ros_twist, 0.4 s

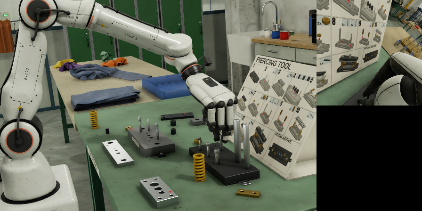R 622 -149 71, 1 -1 -100, 41 -91 1, 0, tips 21 50 177, 24 75 179, 9 62 104, -14 57 92, -30 56 83. Base. Camera 128 -1206 469, 27 93 -24, 95 -30 -9

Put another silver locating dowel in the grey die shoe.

twist: {linear: {x: -0.001, y: 0.000, z: 0.009}, angular: {x: 0.00, y: 0.00, z: 0.00}}
gripper: {position: 0.000}
thumb: {thumb_x: 0.001, thumb_y: 0.009, thumb_z: -0.002}
index: {index_x: 0.000, index_y: -0.005, index_z: -0.003}
middle: {middle_x: 0.000, middle_y: 0.000, middle_z: -0.012}
ring: {ring_x: 0.000, ring_y: 0.000, ring_z: -0.012}
little: {little_x: 0.001, little_y: 0.003, little_z: -0.009}
cmd_vel: {linear: {x: 0.000, y: 0.000}, angular: {z: 0.000}}
